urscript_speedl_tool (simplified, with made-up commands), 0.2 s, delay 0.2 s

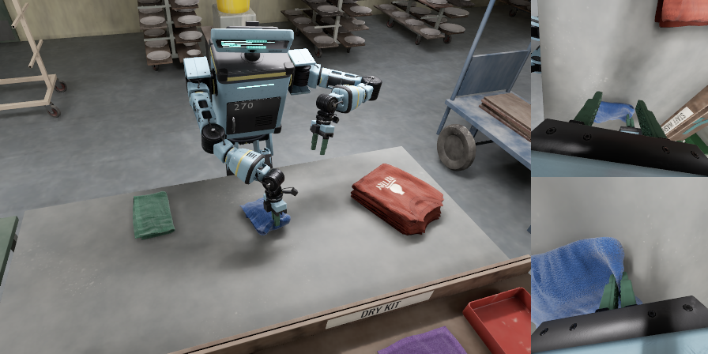R 74 1144 1016, 9 98 -17, 46 -19 -87, 6. L 258 970 1294, -11 93 -34, 45 -26 -85, 60. Base. Camera 2004, 2 66 75, 100 -3 0

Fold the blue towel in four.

right: speedl(in_tool([0.001, 0.003, -0.001, 0.00, 0.00, 0.00]), a=5)
right: rq_move(242)
left: speedl(in_tool([0.000, 0.000, 0.000, 0.00, 0.00, 0.00]), a=5)
left: rq_move(117)
set_base([0.000, 0.000, 0.00])
